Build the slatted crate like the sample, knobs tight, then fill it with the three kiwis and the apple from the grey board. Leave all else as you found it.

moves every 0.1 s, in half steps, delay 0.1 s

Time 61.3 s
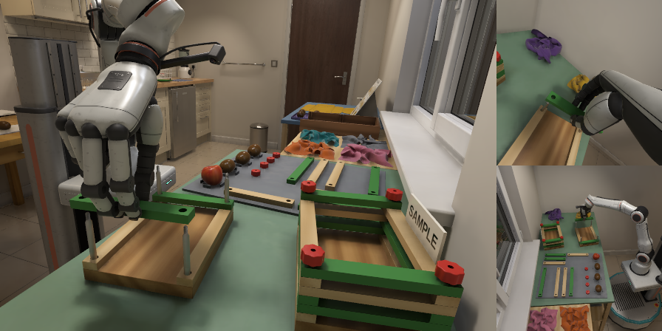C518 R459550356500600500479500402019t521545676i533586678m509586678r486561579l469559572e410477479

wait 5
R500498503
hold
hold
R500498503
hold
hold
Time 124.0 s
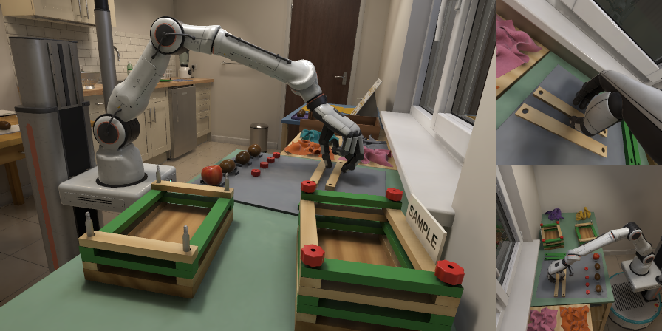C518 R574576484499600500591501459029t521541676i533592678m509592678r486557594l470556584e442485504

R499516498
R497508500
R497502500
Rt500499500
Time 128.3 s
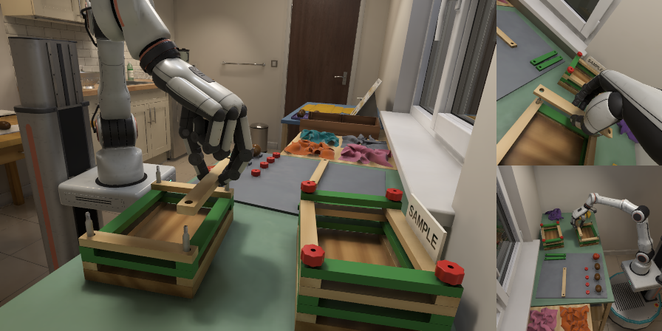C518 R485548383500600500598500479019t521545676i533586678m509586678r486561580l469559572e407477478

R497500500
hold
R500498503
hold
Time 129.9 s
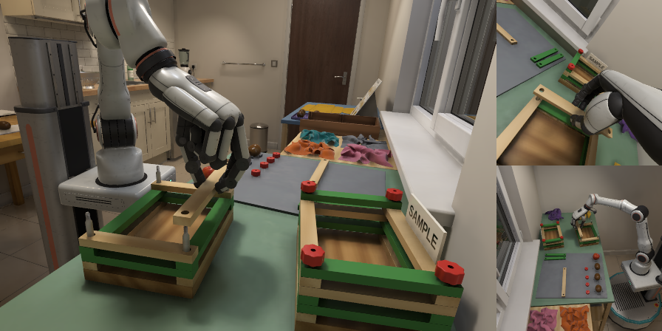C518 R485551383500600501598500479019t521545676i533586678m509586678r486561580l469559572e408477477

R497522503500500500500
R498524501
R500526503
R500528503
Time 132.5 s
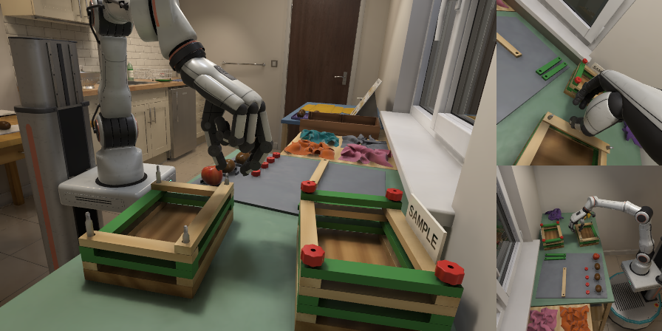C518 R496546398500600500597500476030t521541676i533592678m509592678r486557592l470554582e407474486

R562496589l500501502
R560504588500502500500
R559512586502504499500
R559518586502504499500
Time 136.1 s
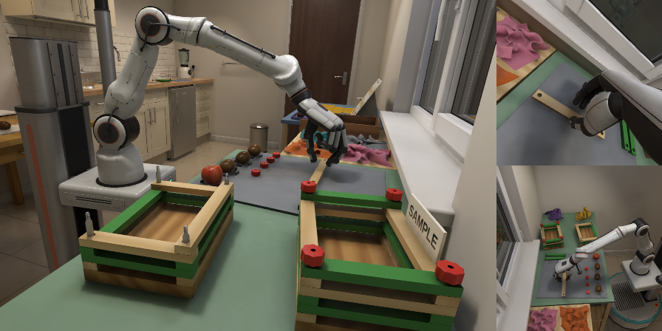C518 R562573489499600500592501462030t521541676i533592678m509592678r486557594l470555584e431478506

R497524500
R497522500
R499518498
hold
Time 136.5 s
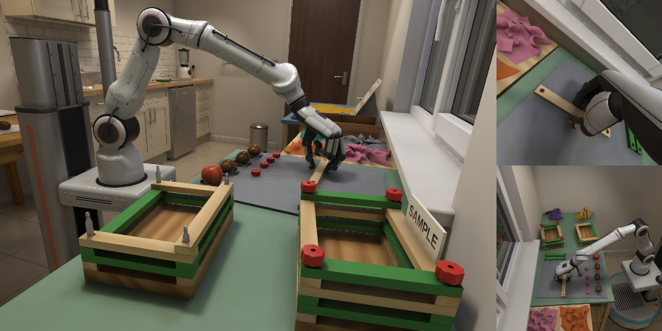C518 R562579490499600500593501462030t521541676i533592678m509592678r486557594l470555584e432479506

hold
hold
Rt500504500i500495500m500495500
hold
R497502500t500504500i500494500m500495500
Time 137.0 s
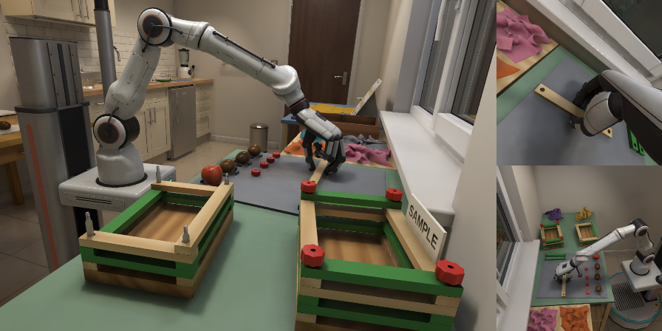C518 R562580489500600500593500462028t521542676i533591678m509591678r486557594l470555584e433479506

Rt500499500i500499500m500499500
Rt501513496i499493497m499493497r500500498l501500499
R497502500t503527491i498487495m499487494r500500496l501501496
Rt504538485i497482493m499482491r500500496
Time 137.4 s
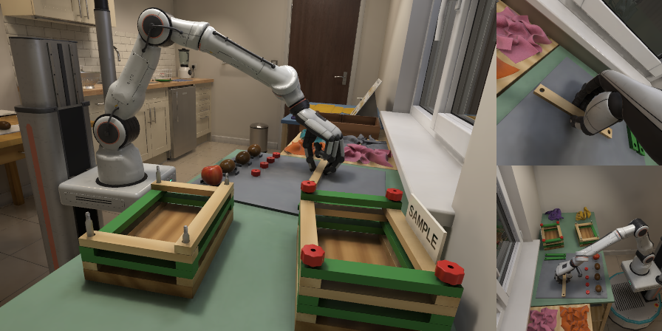C518 R562580489500600500592500462021t521544676i533587678m509587678r486557593l470555584e433479506

Rt504536486m499483492r500500496l501501496
R493490495r500500496l501501497
R485472489r500500496l501501497
R469452474i498482494r500501496l500501497
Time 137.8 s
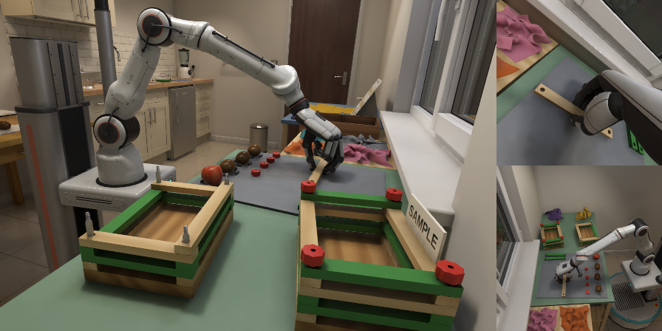C518 R561579489499600500592501462020t521546676i533587677m509587677r486557587l470557578e433479506

R448444455500498500500r500501496l500501497
R430446441
R422450435500496500500r499501496l500501497
R420454432
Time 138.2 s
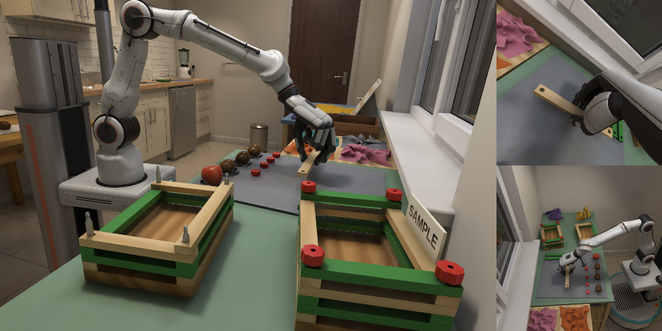C518 R549568479500600500593500463019t521546676i534587678m509587677r486558583l470558575e421474505

R421456433500496503500
R420456432500496503500r500502498l500501499
R421456433500496503500
R420456432500496503500
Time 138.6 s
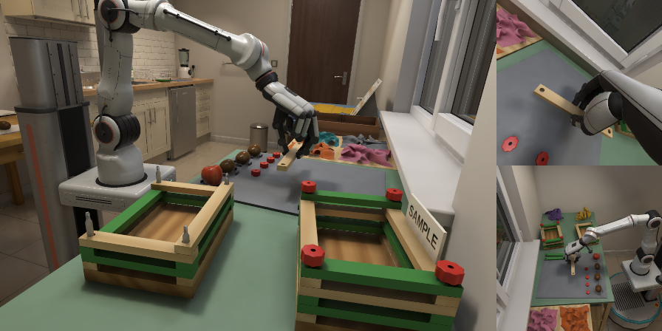C518 R532559465501600500594499466019t521546676i534587678m509587677r486560580l469559573e406471505

R418456430500496503500
R418458430501496502500
R418464430500496503500
R418472430500496503500
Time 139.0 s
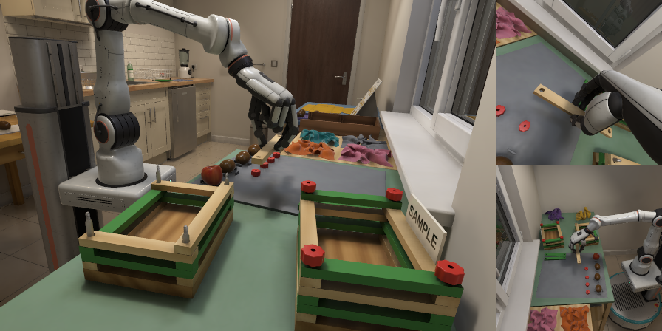C518 R515550450501600501595499469019t521546676i534587678m509587677r486560579l469560572e395469508

R416480427500496503500
R414488426500496503500
R414496426500496503500
R416498427
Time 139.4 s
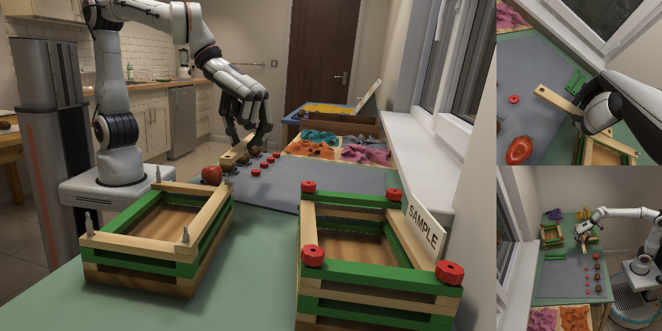C518 R497546435501600500596499472019t521546676i534587678m509587677r486560579l469560572e391469511

R413500427500496503500
R414500426
R413500424500496503500
R416500427500496503500
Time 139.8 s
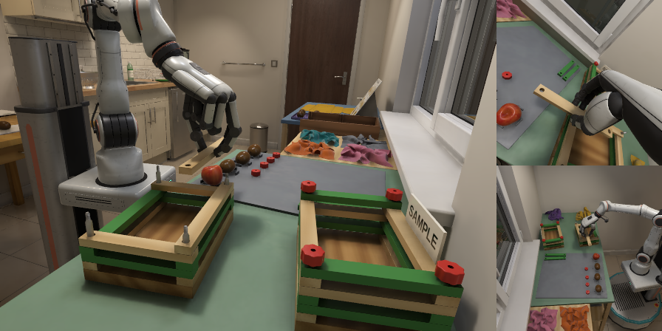C518 R478546419501600501597499475019t521546676i534587678m509587677r486560579l469560572e392469511

R414500426500496503500
R416500427
R414500426501496504500
R420502432
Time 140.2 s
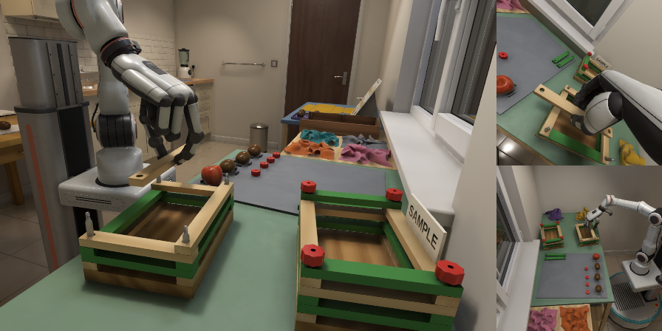C518 R460546404501600501597499477019t521546676i534587678m509587677r486560579l469560572e394470504

R429508440500498503500
R447512454
R468514472
R483512486
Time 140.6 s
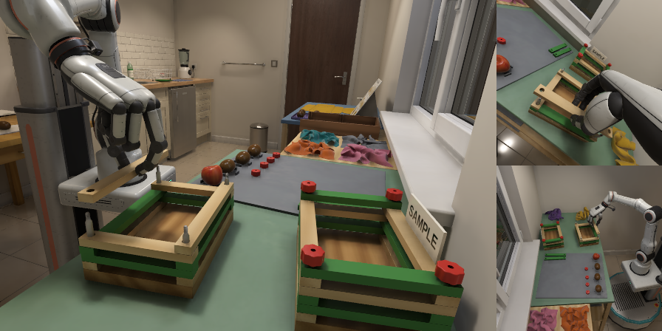C518 R447548392501600501598499479019t521546676i534587678m509587677r486560579l469560572e395471495

hold
hold
R501498502498498501500
hold
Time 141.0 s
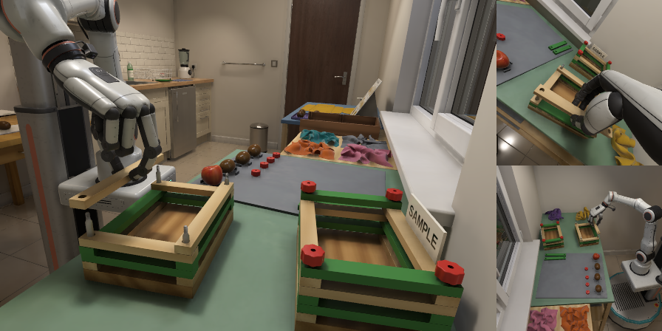C518 R445549391500600501598500479019t521546676i534587678m509587677r486560579l469560572e395471493

hold
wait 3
R500500503
R501500504
hold
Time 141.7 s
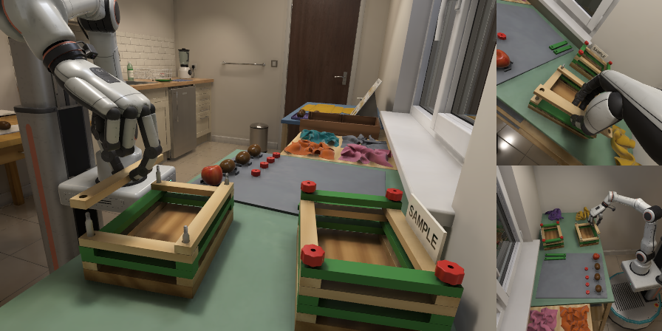C518 R445550391500600500598500480019t521546676i534587678m509587677r486560579l469560572e395471493

R501498502
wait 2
R501506504
R501512504502502499500
R503518503
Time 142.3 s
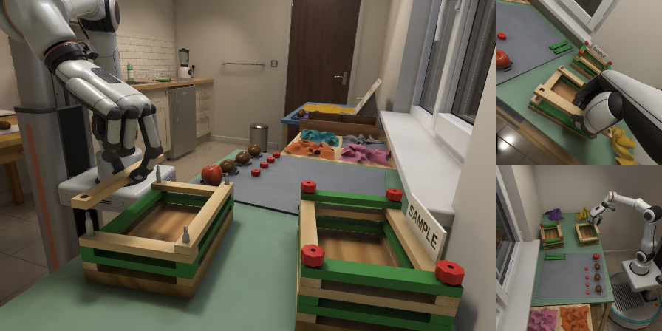C518 R446550391500600500598500480019t521546676i534587678m509587677r486560579l469560572e395471493

R501520502
R501522502
R498522501
R498526501
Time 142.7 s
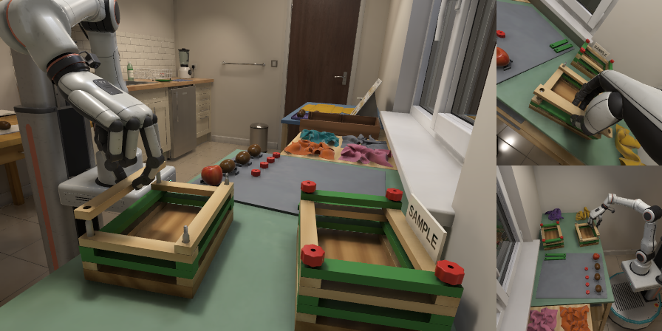C518 R446555391500600501598500479019t521546676i534587678m509587677r486560579l469560572e395471492

R498530501
R501526502
R501520502
R500512503
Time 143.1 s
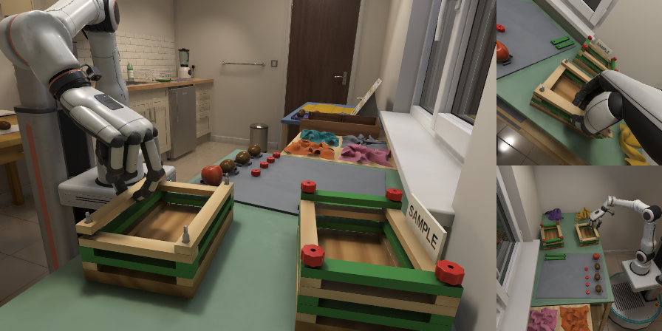C518 R446561391500600501598500479019t521546676i534587678m509587677r486560579l469560572e395471491

Ri496481493r499501500
hold
R500498500
Rt503527491i498486495m500487495
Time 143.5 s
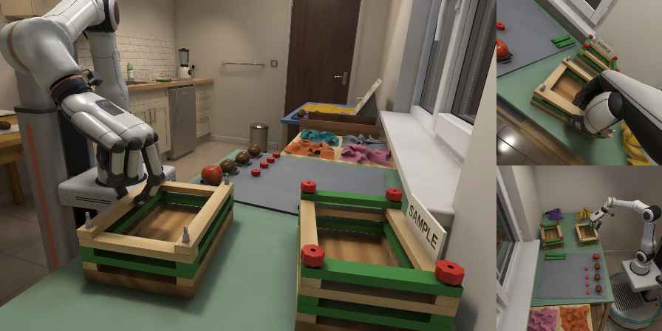C518 R446562391500600501598500479019t521546676i533587678m509587677r485561580l469560572e396471491

Rt501509498i500495499m500496499
Rt500499500i500501500m500501500
Rt500499500i500501500
Rt500499500i500502500m500502500
Rt500499500i500502500m500502500
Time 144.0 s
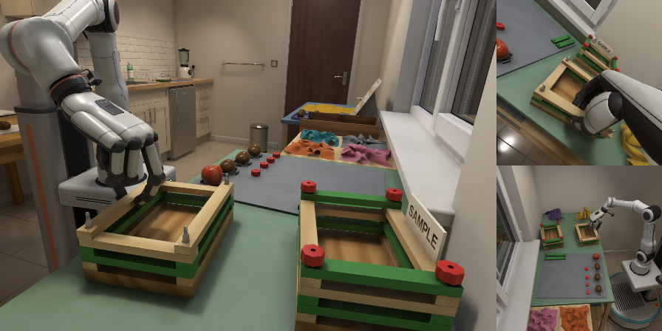C518 R446562391500600501598500479024t521543676i533588678m509589678r485561580l469560572e396471491

Ri500502500
Rt500499499
R500496503
R500478503t500499500m500501500r500499502l500499502
R501456502i500501500r501500505l499500504
R508432503500506500500m500501500r501499506l500498505
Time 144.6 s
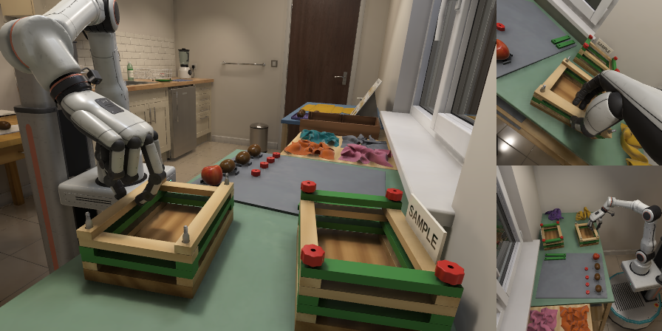C518 R446561391500600501598500479027t521542675i533591678m509590678r485561580l469560573e395471491

R521422509500514500500m500501500r501499504l501497508
R548438519498524501500r500496506l502497505
R575466528498532501500r499497505l501499503
R587486533498536501500t501500501r499498505l501500502
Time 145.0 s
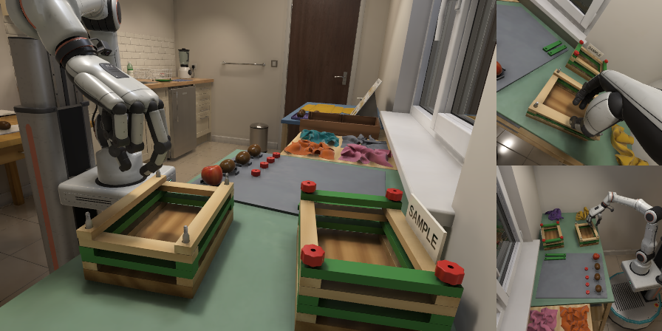C518 R451546393500600501595500469029t521541676i533591678m509592678r487558587l469556581e395470498

R588494535499536498500l500500503
R590498533499536498500r500500503
R588500532499536498500r500501502l501499502
R584500530497534500500
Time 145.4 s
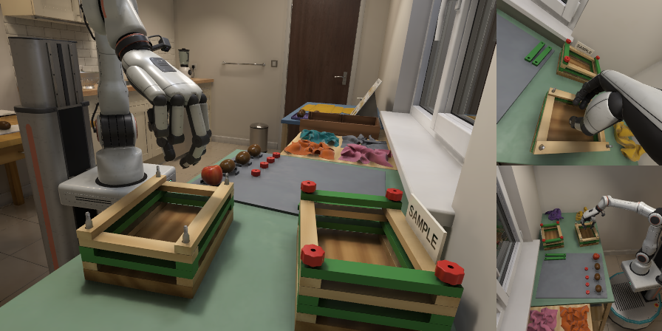C518 R470545400499600501583502444029t522541677i533592678m509592678r486556592l469556584e395470505

R582500530496532498500
R583500531497534497500
R584500533499534498500
R586504532499534498500
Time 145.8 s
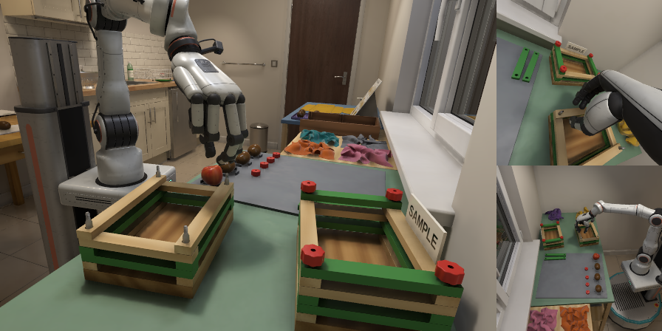C518 R488545406499600501565501424029t522541677i533592678m509592678r486557594l470555585e396470505

R588508532499536498500
R586514532500536500500
R586518532500536500500
R586526532499536498500
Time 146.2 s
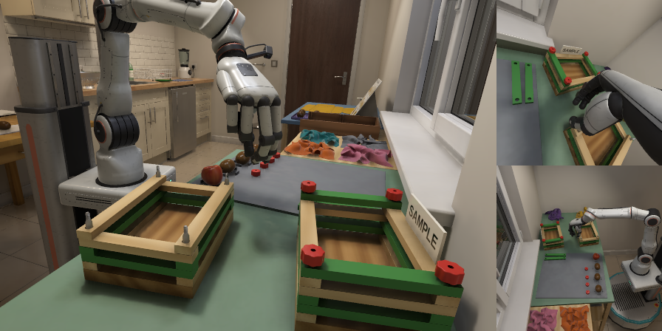C518 R507546413499600501542501409029t522541677i533592678m509592678r486557594l470555585e405471500

R586532532499536498500
R582536530500536500500
R580538528500536500500
R577538528500536500500
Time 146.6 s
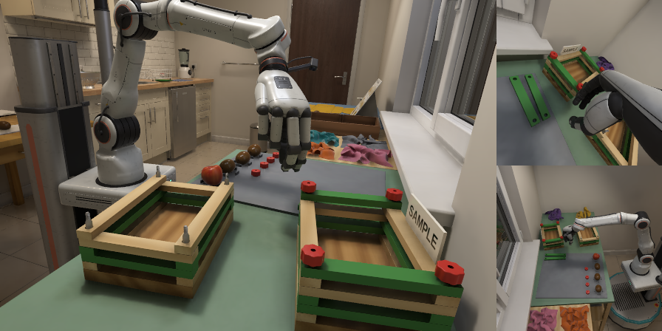C518 R526553419500600500515500401029t522541677i533592678m509592678r486557594l470555585e423476495

R579538530502536499500
R579538530502534499500
R577538528500534500500
R570540526500532500500
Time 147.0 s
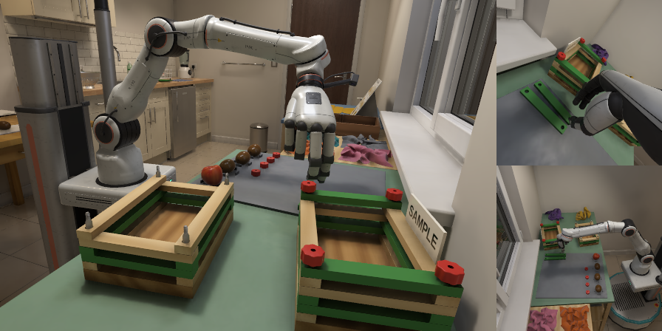C518 R543561425500600500487500401029t522541677i533592678m509592678r486557594l470555585e445489492

R561540521502528499500
R546538516502520499500
R528532510
R512520505
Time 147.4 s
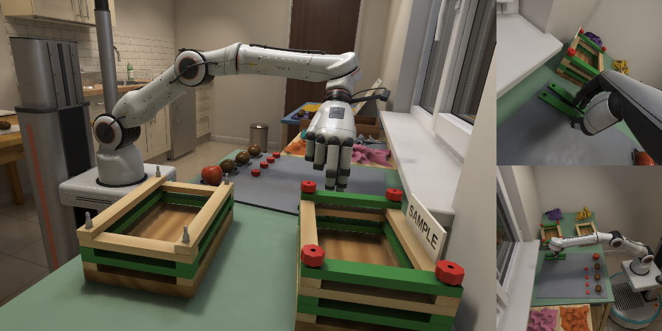C518 R557570430500600500466500406029t522541677i533592678m509592678r486557594l470555585e463508490

R503506500502500499500
hold
hold
hold
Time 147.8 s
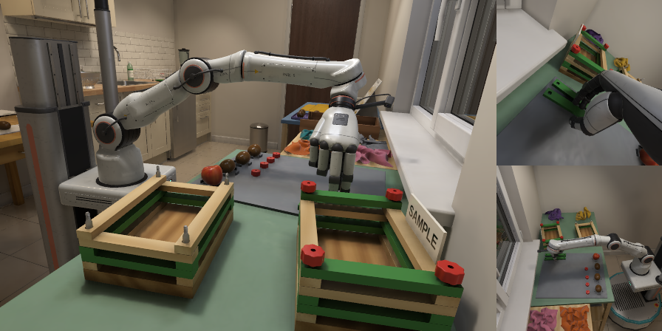C518 R559573431500600500465500406029t522541677i533592678m509592678r486557594l470555585e465511490

hold
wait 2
R496498498
hold
hold
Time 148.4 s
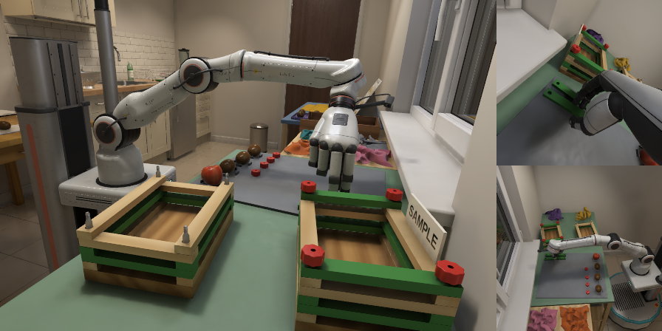C518 R559573430500600500466500406029t522541677i533592678m509592678r486557594l470555585e465511490

hold
R496510501
R494520502500500503500
R497520503
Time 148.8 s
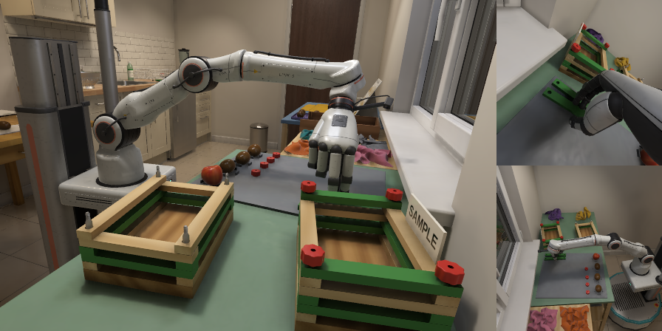C518 R558574430500600500466500406029t522541677i533592678m509592678r486557594l470555585e465511490

R498514501
R498506501
R500504506
R503504519
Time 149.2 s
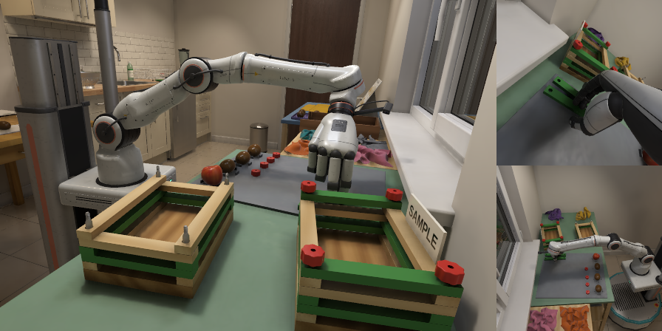C518 R559576431499600500466500406029t522541677i533591678m509592678r486557594l470555585e465511490

R506502529
R505498524
R501492507
R491490481i501500500
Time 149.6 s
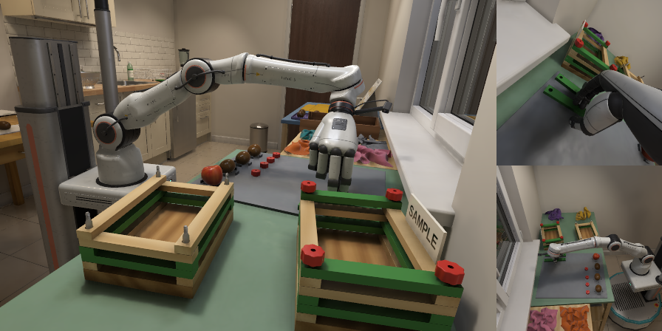C518 R560576435499600500466499406029t522541677i533592678m509592678r486557594l470555585e466512492

R485494465
R488508474
R495518491
R497520500i499500500
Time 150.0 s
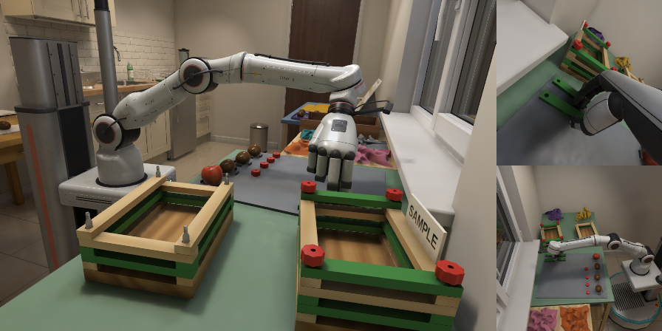C518 R558577430499600501466500406029t522541677i534592678m509592678r486557594l470555585e465511490

R497516500
R498508501
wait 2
Rt500505500i500495500m500495500
hold
